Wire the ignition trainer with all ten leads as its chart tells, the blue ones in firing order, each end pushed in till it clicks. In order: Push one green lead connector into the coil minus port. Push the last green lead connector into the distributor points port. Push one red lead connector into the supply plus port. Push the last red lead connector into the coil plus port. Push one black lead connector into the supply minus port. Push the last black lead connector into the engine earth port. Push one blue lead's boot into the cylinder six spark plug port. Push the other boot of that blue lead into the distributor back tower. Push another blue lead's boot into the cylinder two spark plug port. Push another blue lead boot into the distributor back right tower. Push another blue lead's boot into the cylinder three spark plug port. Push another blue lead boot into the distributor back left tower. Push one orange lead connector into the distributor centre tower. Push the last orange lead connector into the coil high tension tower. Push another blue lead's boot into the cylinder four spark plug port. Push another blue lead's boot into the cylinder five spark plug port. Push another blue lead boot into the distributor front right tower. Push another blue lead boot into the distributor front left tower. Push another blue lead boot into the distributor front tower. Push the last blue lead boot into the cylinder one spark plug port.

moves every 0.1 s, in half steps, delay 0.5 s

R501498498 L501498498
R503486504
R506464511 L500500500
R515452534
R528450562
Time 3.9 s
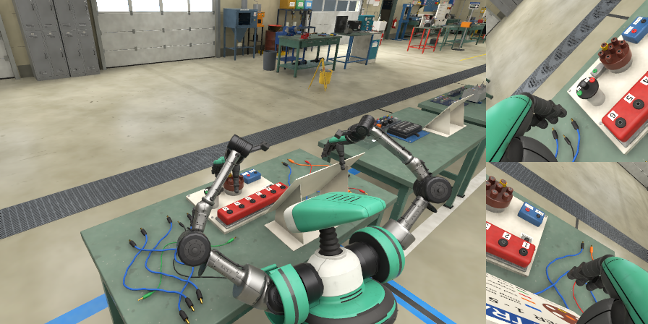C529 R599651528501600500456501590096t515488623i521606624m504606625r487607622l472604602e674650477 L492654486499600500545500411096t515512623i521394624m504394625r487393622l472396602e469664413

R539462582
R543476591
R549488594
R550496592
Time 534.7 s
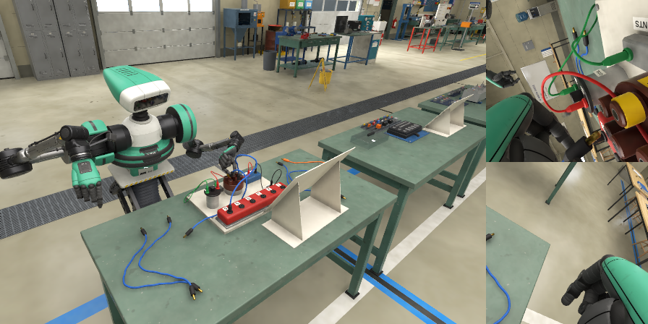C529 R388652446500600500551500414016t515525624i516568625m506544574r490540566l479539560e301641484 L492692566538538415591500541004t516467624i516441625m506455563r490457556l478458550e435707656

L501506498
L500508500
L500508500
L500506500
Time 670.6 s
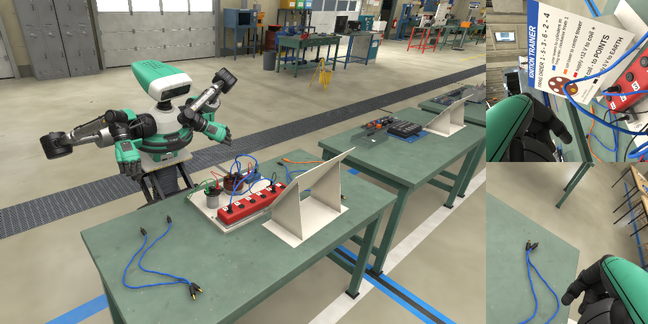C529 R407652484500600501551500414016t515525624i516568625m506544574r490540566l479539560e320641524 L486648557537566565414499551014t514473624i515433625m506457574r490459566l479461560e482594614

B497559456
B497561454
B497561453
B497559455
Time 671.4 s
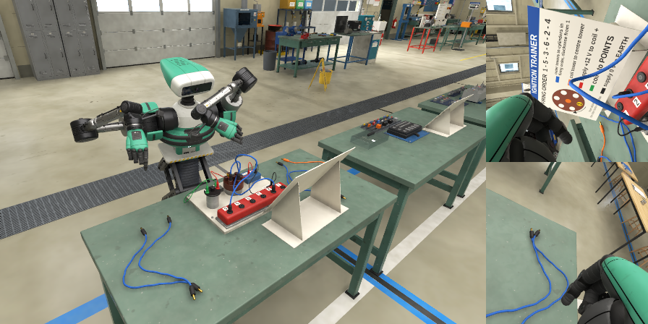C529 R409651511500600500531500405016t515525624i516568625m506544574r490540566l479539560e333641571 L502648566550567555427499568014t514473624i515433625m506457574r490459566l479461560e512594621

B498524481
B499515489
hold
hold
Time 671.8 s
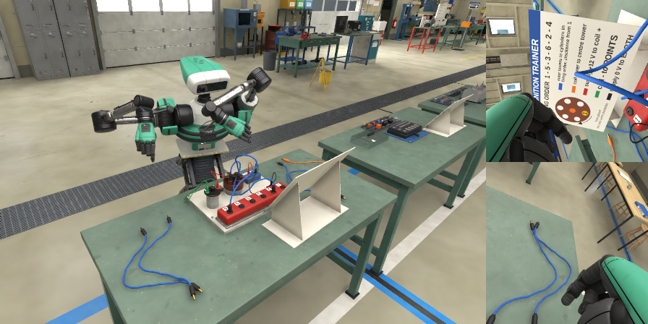C529 R413651526500600500519500402016t515525624i516568625m506544574r490540566l479539560e344641593 L512648569556567549435499576014t514473624i515433625m506457574r490459566l479461560e527594623

hold
hold
hold
hold
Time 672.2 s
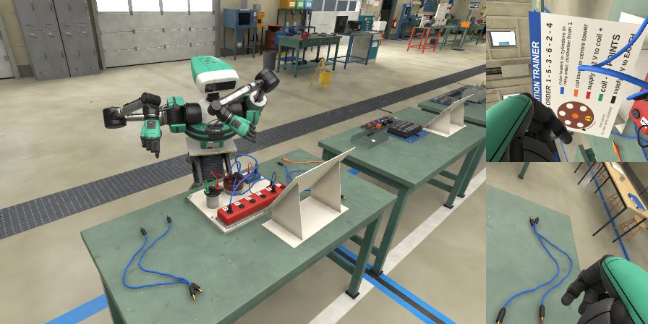C529 R415651531500600500515500401016t515525624i516568625m506544574r490540566l479539560e348641600 L516648569558567546439499579014t514473624i515433625m506457574r490459566l479461560e532594623

R501510498e503520493 L501510498e515522487
R500528496e507550481 L500528496e518540480
R502544496502500501500e509570476 L502542496502500501500e511546485
R501542498e510576474 L501542498e505542494
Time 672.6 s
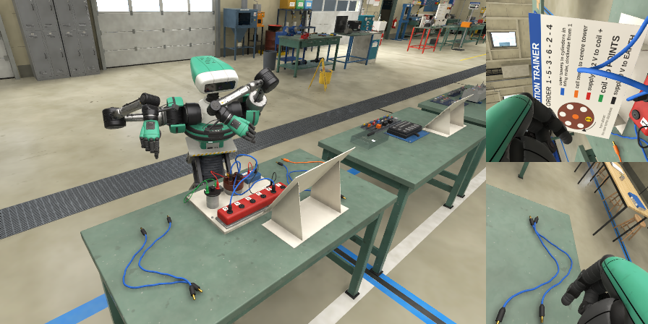C529 R414652531500600500515500401016t515525624i516568625m506544574r490540566l479539560e348641600 L515648569559567546439499579014t514473624i515433625m506457574r490459566l479461560e532594623

R499528502e510568474 L499528502e503532499
R498508504498500499500e512546479 L497508505498500499500
R497494505e508522488 L499496506
hold
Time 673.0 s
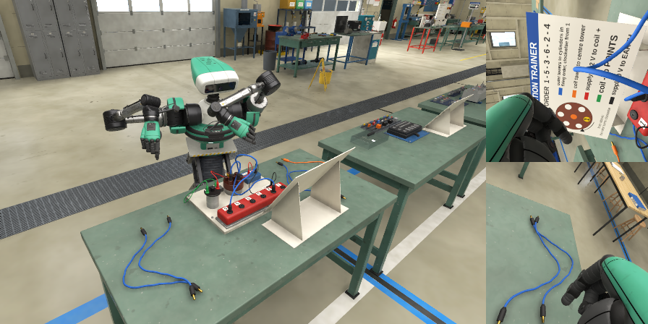C529 R414656531500600500515500401016t515525624i516568625m506544574r490540566l479539560e349650597 L515653569559567546439498579014t514473624i515433625m506457574r490459566l479461560e534601620

hold
hold
L501498498499506511500t501501500i500499500
L504494502497512521500
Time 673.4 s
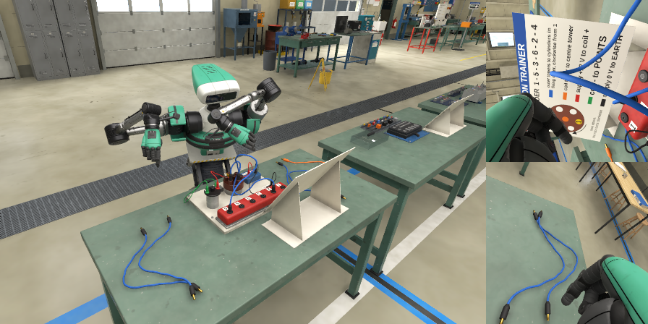C529 R414661530500600501515501401016t515525624i516568625m506544574r490540566l479539560e350660593 L515658568558567546439498579014t514473624i515433625m506457574r490459566l479461560e535605620

L513488506493518530500
L521484508490522540500
L530480507488522543500e594512558
L534478507486520544500e595520565
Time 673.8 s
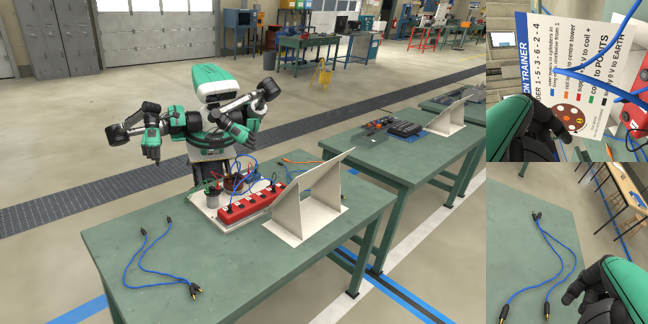C529 R414661531500600500514500401016t515525624i516568625m506544574r490540566l479539560e351660592 L515658569558567546440498580014t514474624i515433625m506457574r490459566l479461560e536605621

L539478507483516545500e596534569
L542478509481514544500e593550570
L549480510478512543500e595572567
L555480510472510540500e588584570
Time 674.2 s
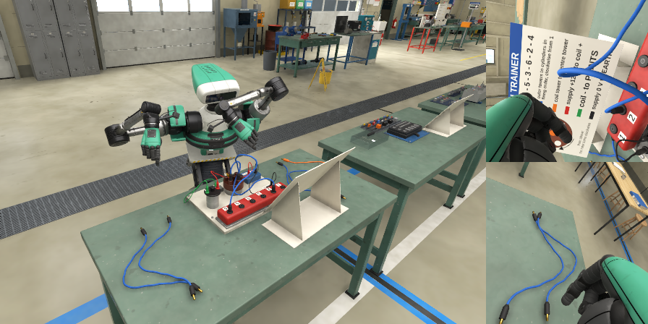C529 R414660531501600500515500401016t515525624i516568625m506544574r490540566l479539560e351660593 L518656569546582534453490588015t515474624i515432625m506457574r490459566l479461560e553606630

L563484512470506536500e575584584
L568490515465502532500
L575496520462498524500
L581502525460494514500
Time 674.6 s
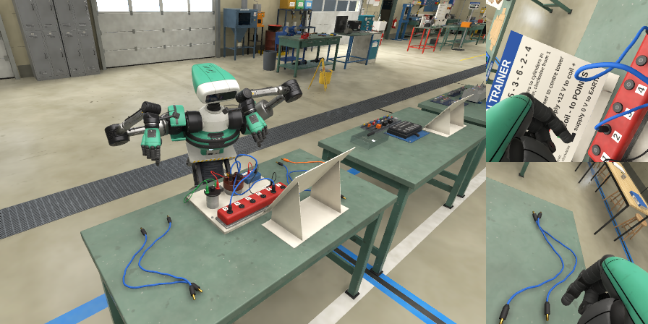C529 R414661531501600500515500401016t515525624i516568625m506544574r490540566l479539560e351660593 L525652570519596518469489594015t515474624i515432625m506457574r490459566l479461560e573616644

L586510529462492500500
L588520533467494486500
L588528535474498476500
L584534537480500468500
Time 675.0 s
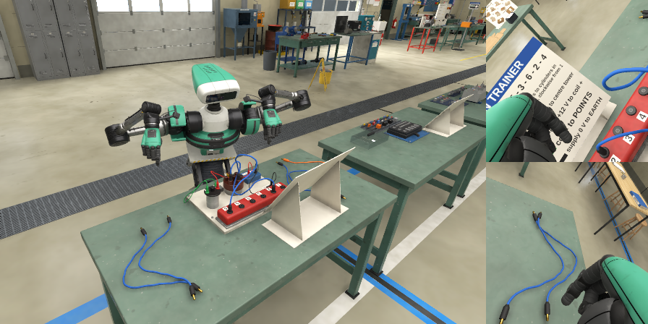C529 R414661531501600500515500401016t515525624i516568625m506544574r490540566l479539560e351660592 L537649572494600493474506596015t515474624i515432625m506457574r490459566l479461560e587636664

L581538540488504465500
L578540541494510462500e463580569
L573540541500514462500e460576556
L571542542504518462500
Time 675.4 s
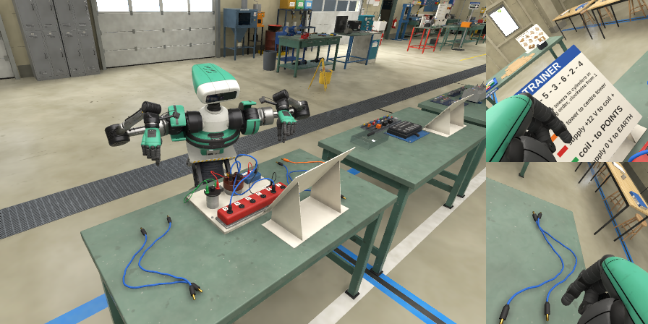C529 R414660531501600500515500401016t515525624i516568625m506544574r490540566l479539560e351660592 L556652578498594466472532591016t515474624i515432625m506457574r490459566l479461560e588657684

L569544541509522462500
L567542540511524463500
L563540541514526467500e465532532
L560540542517530468500e473524525
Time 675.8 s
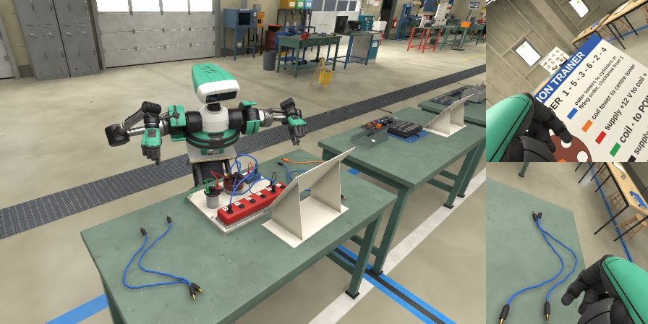C529 R414660531501600500515500401016t515525624i516568625m506544574r490540566l479539560e351660593 L574660586520589458487545588016t515474624i515432625m506457574r490459566l479461560e581674699

L558540541519532469500e481516513
L552536535520530472500
L532520522512520484500
L511508510507508494500
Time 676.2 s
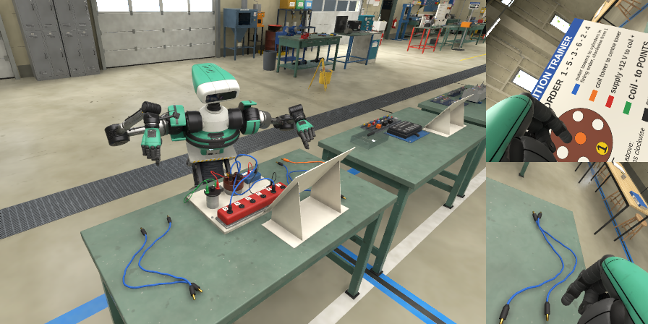C529 R414661531500600500515500401016t515525624i516568625m506544574r490540566l479539560e351660593 L589670595536584458513540591016t515474624i515432625m506457574r490459566l479461560e572683708

hold
hold
hold
Le500482509
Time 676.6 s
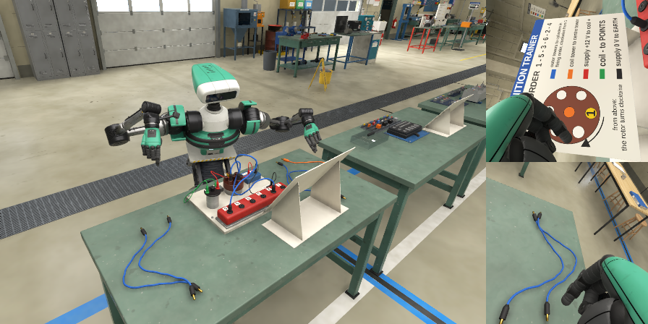C529 R414660531500600500515500401016t515525624i516568625m506544574r490540566l479539560e351660593 L600678603544581460539523589016t515474624i515432625m506457574r490459566l479461560e569685711

L501498498e500456524
L499498497e498446528
Le496450522
L498498499e493450523
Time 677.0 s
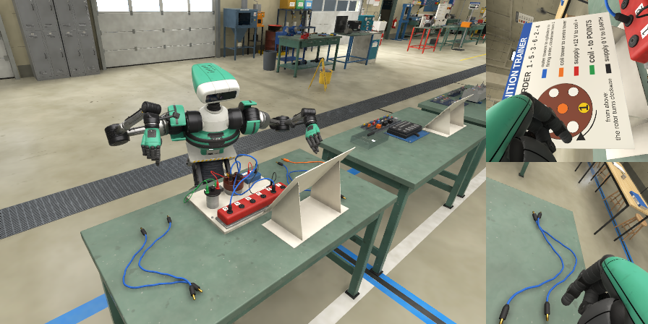C529 R414661531500600500515500401016t515525624i516568625m506544574r490540566l479539560e351660593 L601678603544581461541521589016t515474624i515432625m506457574r490459566l479461560e569685711

Re501502498 Le494446522
L498502499e491444518
Re503506495 Le492448516
R501498498 Le491450514
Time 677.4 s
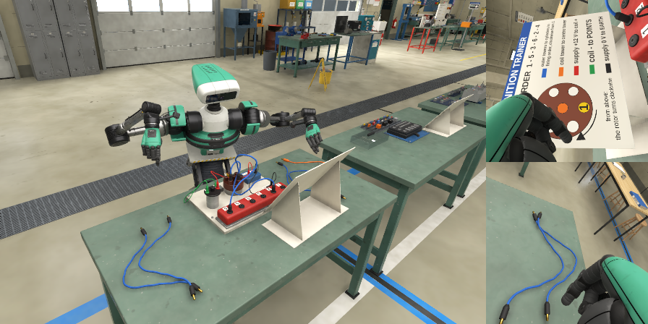C529 R414661531500600500515500401016t515525624i516568625m506544574r490540566l479539560e351660593 L601678603544581461541521589016t515474624i515432625m506457574r490459566l479461560e569675715

Le490444511
L498502504500502500500e489446508
L498500499e489444506
Le488444503
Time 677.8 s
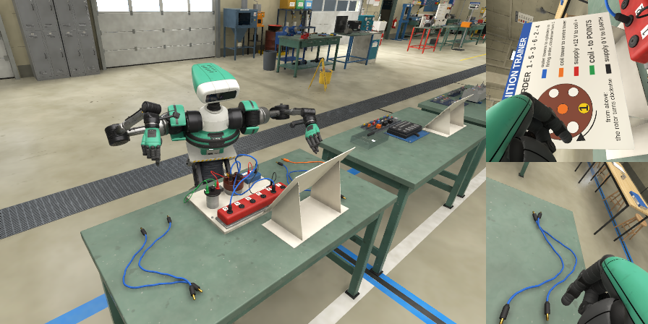C529 R414661531500600500515500401016t515525624i516568625m506544574r490540566l479539560e351661592 L601678603544581461540521589016t515474624i515432625m506457574r490459566l479461560e567664719

L499502497e487446499
Le488450497
Le486448496
L498498499499500502500e486448493
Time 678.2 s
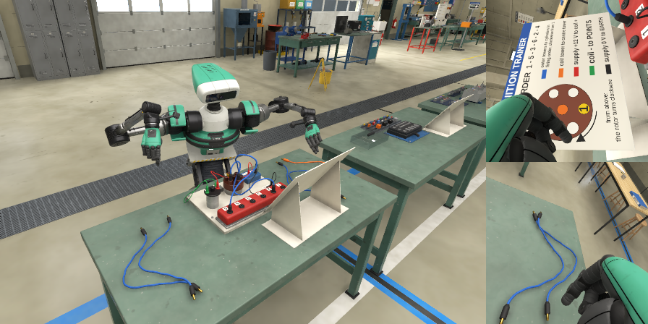C529 R414661531500600500515500401016t515525624i516568625m506544574r490540566l479539560e351660592 L601678603544581461541521589016t515474624i515432625m506457574r490459566l479461560e565651721

L498500499e486452491
Le487458490
L500500500e489460490
Le490462489
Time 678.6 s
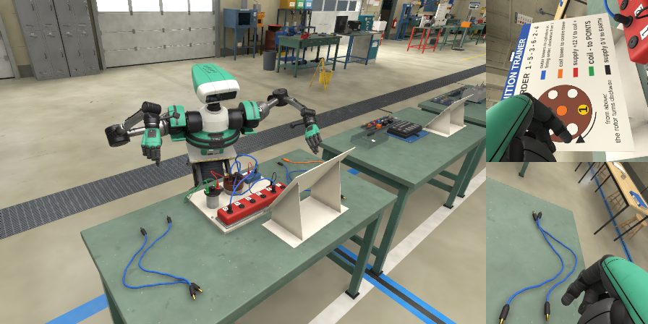C529 R414661531500600500515500401016t515525624i516568625m506544574r490540566l479539560e351660592 L601678603544581461541521589016t515474624i515432625m506457574r490459566l479461560e562640720

L510506507504508495500e498478490
L530520521515522487500e513510495
L543530531522532482500e525530494
L547534536526536481500e529528489
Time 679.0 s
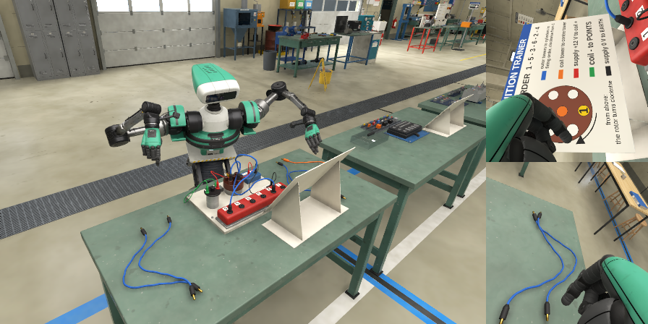C529 R414661531500600500515500401016t515525624i516568625m506544574r490540566l479539560e351661592 L601678603544581461540521589016t515474624i515432625m506457574r490459566l479461560e560630718

L545532537530538483500e531518481
L541528535531538486500
L537526533533536487500
L536526530534536489500
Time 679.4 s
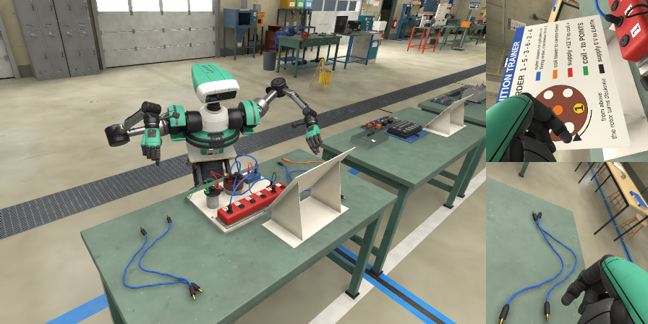C529 R414661531501600500515500401016t515525624i516568625m506544574r490540566l479539560e351661592 L605681606545581462551512585016t515474624i515432625m506457574r490459566l479461560e562630717

L535526530535536492500
L532524531537536493500
L528522529538534494500
L527522526537534496500
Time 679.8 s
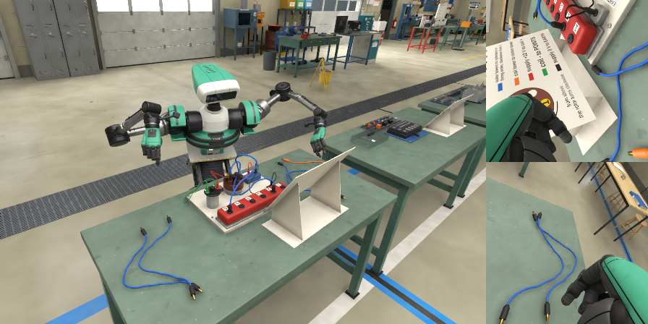C529 R414661531501600500515500401016t515525624i516568625m506544574r490540566l479539560e351660592 L614687614545583467573488568016t515474624i515432625m506457574r490459566l479461560e568634712

L526522525538534498500
L525522527540532499500
L525520527542532500500
L523520526542530500500
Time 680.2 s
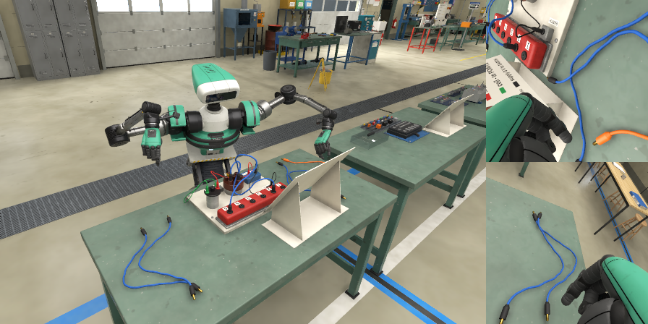C529 R414661531500600500515500401016t515525624i516568625m506544574r490540566l479539560e351660592 L621693621542588477586469540016t515474624i515432625m506457574r490459566l479461560e576636703

L522520524541530502500
L522520524543530503500
L518518522539524501500e518554458
L512512517529514500500e510526469
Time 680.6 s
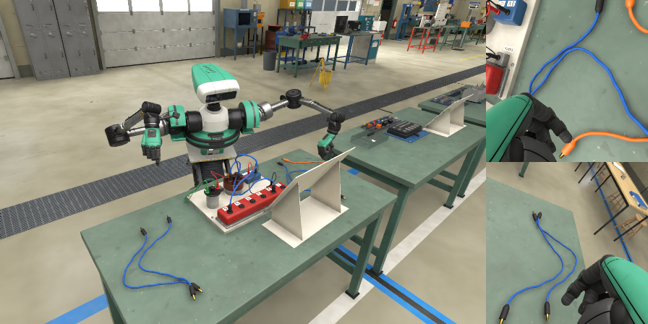C529 R414661531500600500515500401016t515525624i516568625m506544574r490540566l479539560e351660592 L626697626539592490592462511016t515474624i515432625m506457574r490459566l479461560e581639696

L506506511518510500500e504500482
L505506509513508500500e502488486
L504504506513508501500e501482485
L506506507514508502500
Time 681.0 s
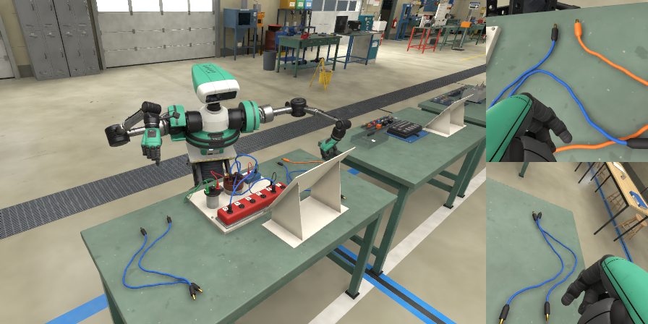C529 R414661531500600500515500401016t515525624i516568625m506544574r490540566l479539560e351660592 L630701632537593509591466478016t515474624i515432625m506457574r490459566l479461560e587650685

L506508505515510501500
L509512509525516503500e497452454
L514520518537520506500e493440426
L515528520543524507500e492454410
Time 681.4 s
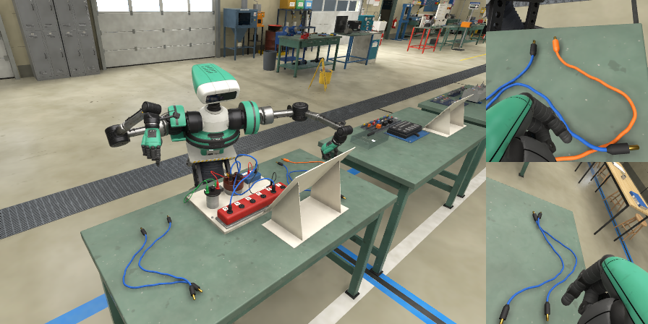C529 R414660531500600500515500401016t515525624i516568625m506544574r490540566l479539560e351661592 L632703636537590521589472463016t515474624i515432625m506457574r490459566l479461560e589651679

L515534520541524506500e491480416
L515542520531516504500
L513550519517508501500
L508550515
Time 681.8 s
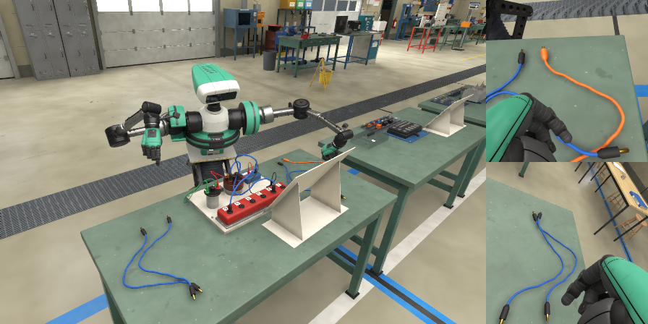C529 R414660531500600500515500401016t515525624i516568625m506544574r490540566l479539560e351660592 L634705638538587532585481451016t515474624i515432625m506457574r490459566l479461560e588641669

L505538509
L501520503
hold
L500500500500500500500
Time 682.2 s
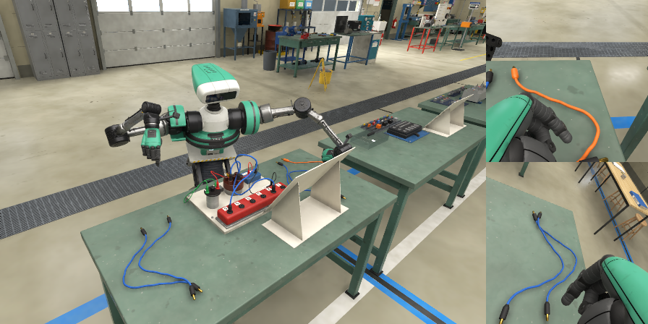C529 R414661531500600500515500401016t515525624i516568625m506544574r490540566l479539560e351661592 L638713643540577549578499437016t515474624i515432625m506457574r490459566l479461560e587641655

L499498502
L501498503t500499500i500501500
L509500513t500498500i500502500
L521504525t501487497i502513497m500500498r500500498l500500498
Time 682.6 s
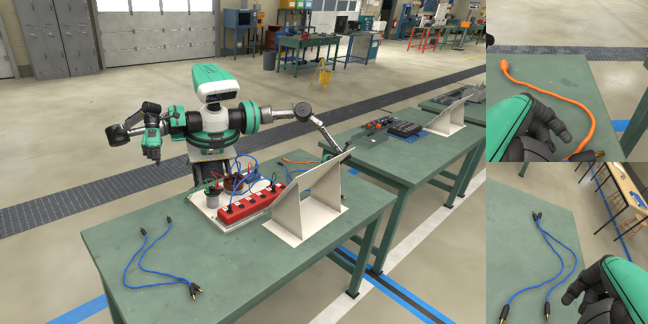C529 R414661531500600500515500401016t515525624i516568625m506544574r490540566l479539560e351661592 L639720645541577549577500436016t515474624i515432625m506457574r490459566l479461560e588644653

L529510533t500498500i500503500m500499500r500501500l500501500
L528518535t501491498i501509498m500500499r500500499l500500499
L519520525t499505502i498495502m500500501r500500501l500500501
L509520513t500495499i500505499m499500500r500499500l500499500
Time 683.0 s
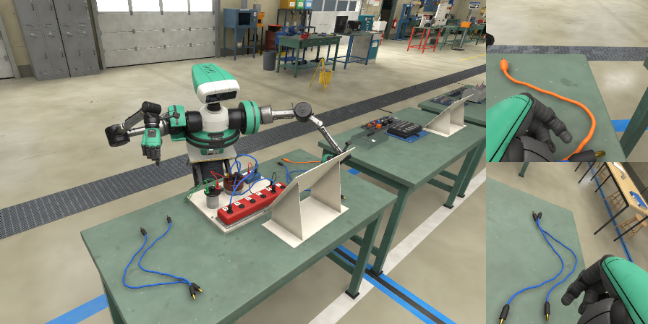C529 R414661531500600500515500401016t515525624i516568625m506544574r490540566l479539560e351661592 L640720646541577550577500436014t515474624i515432625m506457574r490459566l479461560e588644654

L503512504t499506501i499495501m500500501r500500501l500500501
Lt500504501
L500500500
hold
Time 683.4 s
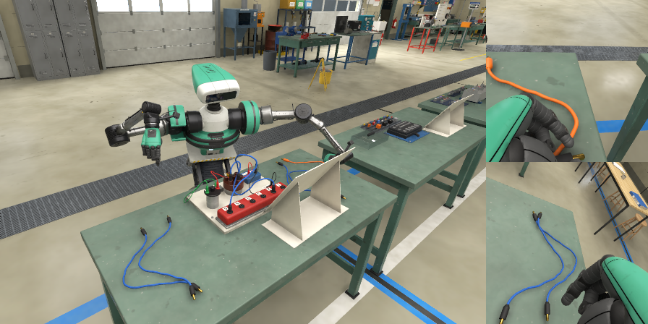C529 R414661531500600500515500401016t515525624i516568625m506544574r490540566l479539560e351661592 L645723652541577550577500436003t516466623i516440624m506457573r490460565l479461559e589647655

hold
L500502500
L498506499
L498510499
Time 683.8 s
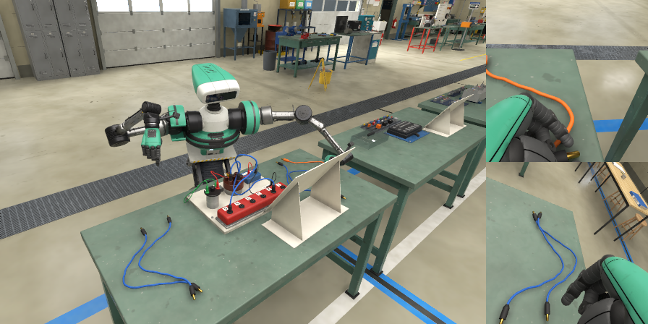C529 R414661531500600500515500401016t515525624i516568625m506544574r490540566l479539560e351661592 L645725653541577549577500436011t515472624i515436625m506457574r490460566l479461560e589648655

L498510499
L496506498
L495500497
L494498495
L492500494
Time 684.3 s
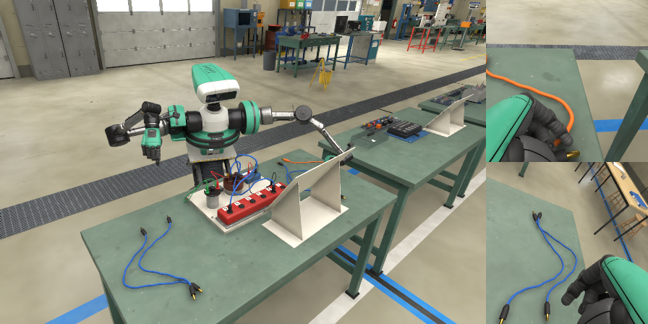C529 R414661531500600500515500401016t515525624i516568625m506544574r490540566l479539560e351661592 L645726653541577550577500436011t515472624i515436625m507457574r490460566l479461560e589649654

L492500494
L492500494
L493500492i500499501
L491500491
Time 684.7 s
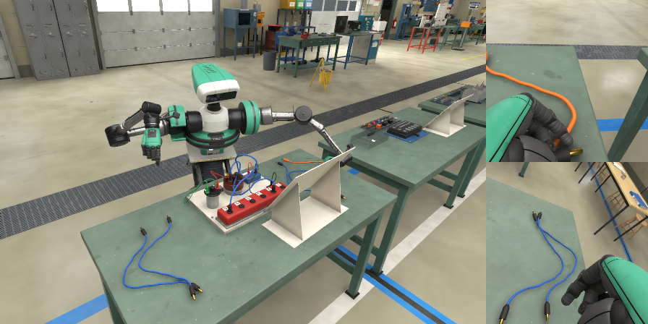C529 R414661531500600500515500401016t515525624i516568625m506544574r490540566l479539560e351661592 L644727652541577549577500436011t516472625i515436625m507457574r490460566l479461560e589649654

L491500491
L493500492i499499500
L493500492
L493500492
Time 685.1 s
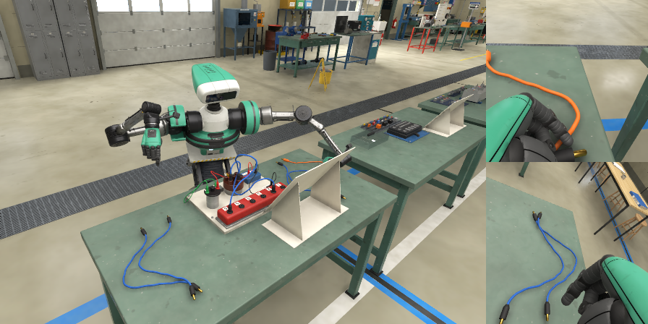C529 R414661531500600500515500401016t515525624i516568625m506544574r490540566l479539560e351661592 L643727651541577549577500436011t516472625i515436625m507457574r490460566l479461560e589648654

L494500495
hold
L500500500
Li499499500
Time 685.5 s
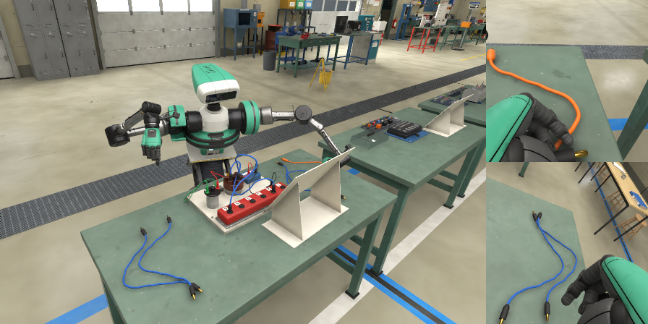C529 R414661531500600500515500401016t515525624i516568625m506544574r490540566l479539560e351661592 L641727649541577549577500436011t516472625i515435626m507457574r490460566l479461560e588648653

hold
Lt499501500i499497500
L500500500500502500500t499507500i499491499
L499500502500506500500t500512500i500483499
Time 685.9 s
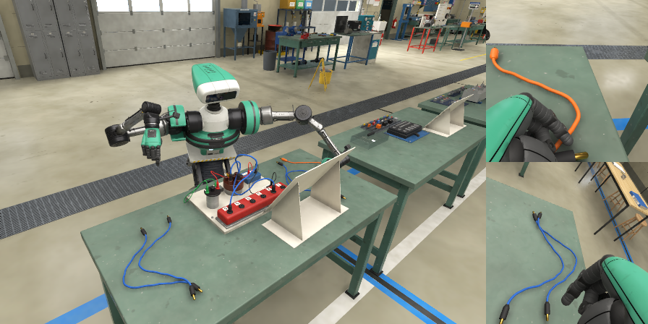C529 R414661531500600500515500401016t515525624i516568625m506544574r490540566l479539560e351661592 L640727648541577549577500436012t515472625i515435626m507457574r490460566l479461560e588648653

L498500504500508500500t500513500i500481499
L496500503500506500500t500511500i501485499
L496500503500504500500
L496500503t500502500
